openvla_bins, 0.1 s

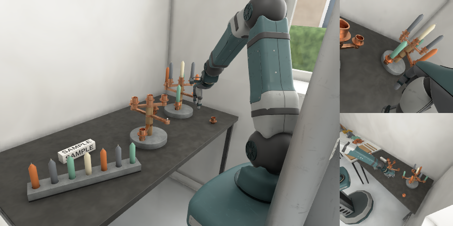R 129 -42 1112, -7 92 40, -16 -40 90, 25, tips 15 19 124, 16 75 125, 6 44 74. Base. Camera 1342, 7 -91 -40

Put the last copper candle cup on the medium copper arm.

138 121 143 128 132 129 68 128 128 128 128 128 128 128 128 128 128 128 128
